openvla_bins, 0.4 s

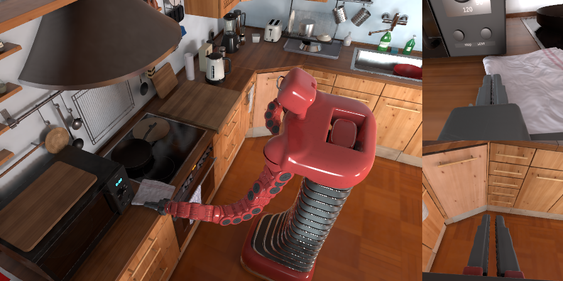R 639 -369 2025, 32 -10 94, 93 24 -28, 8. L -347 344 1515, -90 -1 44, 34 -66 67, 2. Camera 2206, -3 -72 -69

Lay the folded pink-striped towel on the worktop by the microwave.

128 128 128 128 128 128 28 96 173 84 128 127 127 1
